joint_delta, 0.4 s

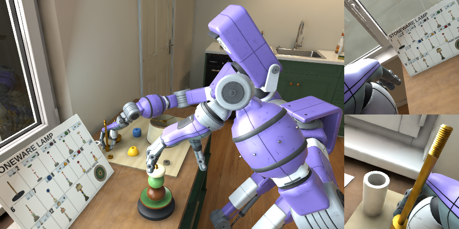R joints 66 60 -38 87 41 -56 69, 607 -412 31, 19 24 -95, 77 -64 0, 18, tips 15 29 124, 24 62 125, 7 63 125, -10 40 62. L joints 112 55 -36 109 83 -102 22, 493 230 362, 0 0 -100, -91 42 0, 96, tips 15 12 123, 21 -106 124, 4 -106 125, -13 -107 122. Torso joints 373. Base. Camera 675 669 722, -31 -84 -44, -94 34 3

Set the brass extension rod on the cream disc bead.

R501501501501501498500485t502513497i499491498m499494498r500501496
